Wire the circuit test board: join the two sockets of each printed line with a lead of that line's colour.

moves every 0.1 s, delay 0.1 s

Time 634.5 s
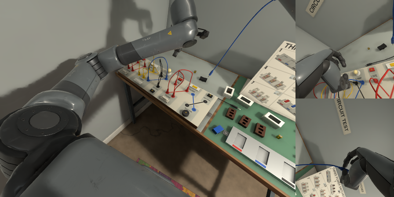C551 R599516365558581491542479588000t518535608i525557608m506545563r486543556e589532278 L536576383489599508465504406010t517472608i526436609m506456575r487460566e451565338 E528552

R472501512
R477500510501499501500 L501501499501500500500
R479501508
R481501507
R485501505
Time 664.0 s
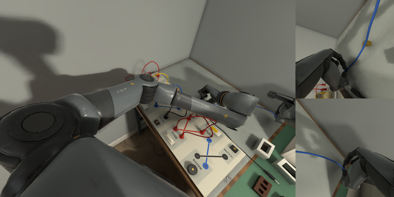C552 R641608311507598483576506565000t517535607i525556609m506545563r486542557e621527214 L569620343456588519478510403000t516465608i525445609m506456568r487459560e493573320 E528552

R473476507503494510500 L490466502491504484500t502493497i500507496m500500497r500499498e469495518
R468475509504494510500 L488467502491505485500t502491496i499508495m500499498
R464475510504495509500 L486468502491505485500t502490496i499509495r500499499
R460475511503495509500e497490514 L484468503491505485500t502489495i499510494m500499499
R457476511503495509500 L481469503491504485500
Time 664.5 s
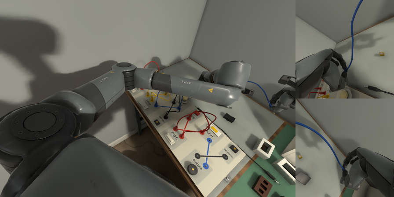C552 R625595316492599490567513573000t517535607i525556609m506545563r486542557e620523210 L565602344485599506471501404000t516466608i525445609m506455564r487458557e475570330 E528552

R456477512504495509500 L479471503491504486500
R455478512504495509500 L478472503491505486500t503490495
R456478512505495509500 L478474502491505486500
R456479511505495510500 L476476502491505486500e465505498
R458481511505496510500 L475477501490506486500
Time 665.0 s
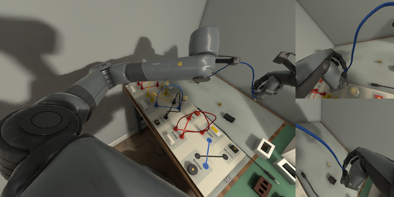C552 R600582323476597495557518580000t517535607i525556609m506545563r486542557e619519213 L555586346513599489462495408000t516465608i525445609m506455563r486458557e454573332 E528552

R462484510506496509500e497495516 L476480501490506486500
R471488507506496509500 L479485501490506486500
R478491505506496509500 L483488500489506486500
R488496502505497507500 L489493500491504489500
R496499500503498505500t501504499 L494497499493503492500t503491496i499509494r500499500
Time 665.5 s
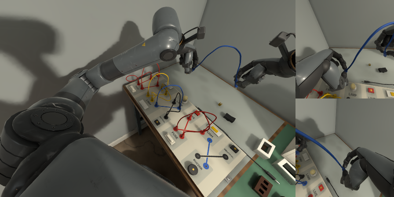C552 R582573328459591503547518587000t517535607i525556609m506545563r486542557e618517216 L545575346537588469450490414000t516465608i525445609m506455563r486458557e436579327 E528552

L498499499496502495500t503495498i500506496
Lt503496498i500505497
R499501498 Lt502496498
Rt502506498i500495497
hold
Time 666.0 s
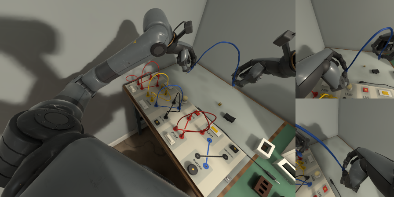C552 R580573329455589504544518588000t517534608i525555609m506545563r486542557e618517215 L543574346543582462447489416000t517466608i525445609m506455563r486457557e433582325 E528552

hold
L499501498
hold
hold
hold
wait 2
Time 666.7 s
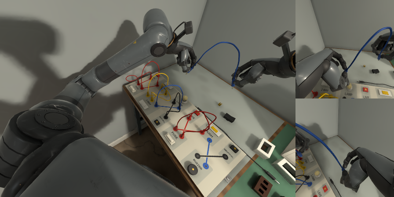C552 R580573328455589504544518588000t517534608i525555609m506545563r486542557e618517215 L543574346542582462447489416000t517466608i525445609m506455563r486457557e433582325 E528552

B498500499
B490500493
B476500482
B462501469
R498497492 L499497492 B451502459
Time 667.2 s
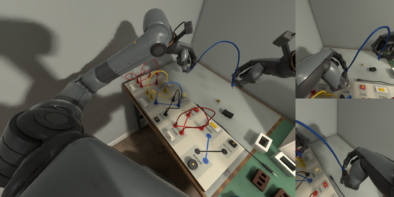C552 R580573328455589503544519588000t517534608i525555609m506545563r486542557e619517216 L543575345542582461447488416000t517466608i525445609m506455563r486457557e432582323 E528552

R499497491 L499497491 B444502454
Lt501495498 B441502456
B442502459
Rt501506497 B447502459
Ri500495498 B459501469
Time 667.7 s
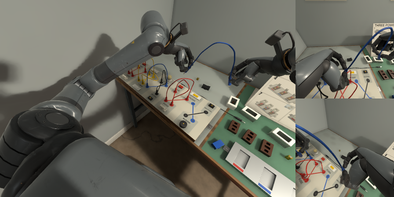C550 R577573333455589505544517588000t517534608i525555609m506545563r486542557e616519231 L540574351542583463447490416000t517466608i525445609m506455563r486457557e427584334 E528552

B473501481
R516505501 B488500490
R517504494 L516500493
hold
hold
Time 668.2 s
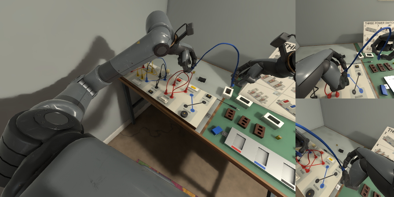C551 R582574332455589505544518588000t517534608i525555609m506545563r486542557e618519222 L545575349542583462447489416000t517466608i525445609m506455563r486457557e434583329 E528552

hold
hold
hold
hold
hold
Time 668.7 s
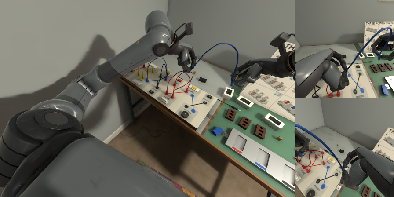C551 R582573332455589504544518588000t517534608i525555609m506545563r486542557e620519221 L545575349542582462447489416000t517466608i525445609m506455563r486457557e435583329 E528552

hold
hold
hold
hold
hold
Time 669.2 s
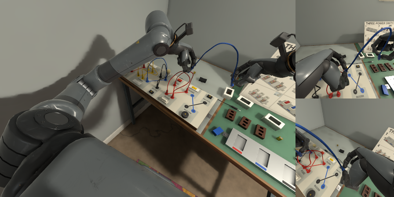C551 R582573331455589504544518588000t517534608i525555609m506545563r486542557e620519221 L545575349542582462447489416000t517466608i525445609m506455563r486457557e436583328 E528552

hold
R501506499502498502500 L503493495497500498500
R504514498505496505500 L508488488494500496500
R509529497508495508500 L515497477493500495500
R513543495509494510500 L520511468492499494500
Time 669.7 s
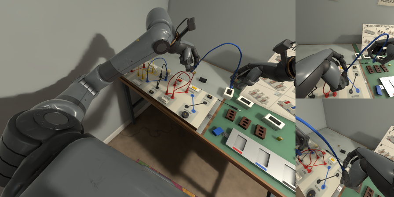C551 R583577331451587507540515590000t517534608i525555609m506545563r486542557e621520219 L547571345546578458446486417000t517466608i525445609m506455563r486457557e438583329 E528552

R514548495509494510500t502507496 L519525468492499494500
R514546496509496510500t502508495i500494496 L516535471494499493500
R513541497509497509500t502509495i500492495 L511543477495499493500
R511534497509498509500t502510495i499491495 L507547482496498494500
R508526498508498508500t502512494i499491494 L505549487496498495500
